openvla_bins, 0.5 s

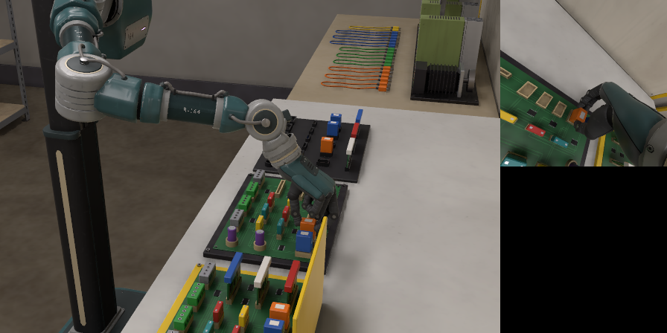R 114 105 1232, -7 91 41, 96 17 -21, 22, tips 15 25 124, 23 62 125, 7 62 125, -10 43 55, -22 41 51. Base. Camera 697, 0 -90 -44

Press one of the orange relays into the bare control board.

129 129 128 128 128 129 20 128 128 128 128 128 128 128 128 128 128 128 128 128 128 128 128 128 128
